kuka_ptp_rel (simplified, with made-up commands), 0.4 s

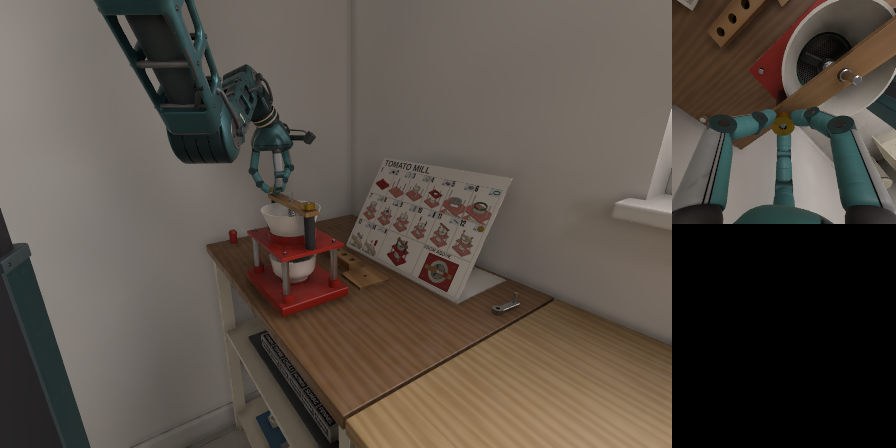R joints -73 33 82 -23 -82 -146, 271 489 233, -1 0 -100, -81 -58 1, 20, tips 0 -19 151, 15 9 150, -15 9 151. Torso joints 800. Base. Camera 166 -354 420, 28 91 -32, 95 -30 -1

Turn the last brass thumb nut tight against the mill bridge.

PTP_REL {A1 -2.54, A2 11.08, A3 -21.37, A4 -15.35, A5 -20.90, A6 47.18}
GRIP(20.6)
SET_thumb({thumb_x 0.0, thumb_y 5.8, thumb_z -6.0})
SET_index({index_x -5.8, index_y -3.0, index_z -8.2})
SET_middle({middle_x 5.6, middle_y -2.9, middle_z -8.1})
